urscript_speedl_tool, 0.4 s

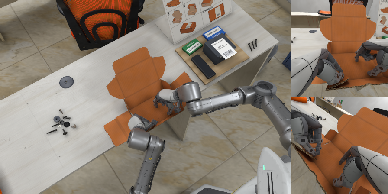R 70 1281 615, -6 98 -17, -80 6 60, 32, tips 13 18 134, 16 85 136, 7 47 80, -11 43 71. L 0 1272 540, 50 82 28, 67 -17 -72, 0, tips 17 -43 133, 19 -56 135, 7 -48 71, -11 -46 63. Base. Camera 1302, -1 88 47, 100 1 0

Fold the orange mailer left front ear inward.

speedl(in_tool([-0.001, 0.000, 0.000, 0.00, 0.00, 0.00]), a=5) # right
rq_move(160) # right
set_thumb([0.000, 0.000, 0.000]) # right
set_index([0.000, 0.000, 0.000]) # right
set_middle([0.000, 0.000, 0.000]) # right
set_ring([0.000, 0.000, 0.000]) # right
speedl(in_tool([-0.018, -0.022, -0.037, 0.01, -0.03, 0.05]), a=5) # left
rq_move(255) # left
set_thumb([0.004, -0.018, -0.006]) # left
set_index([0.003, 0.020, -0.007]) # left
set_middle([0.000, 0.000, 0.007]) # left
set_ring([0.000, 0.001, 0.005]) # left
set_base([0.000, 0.000, 0.000])
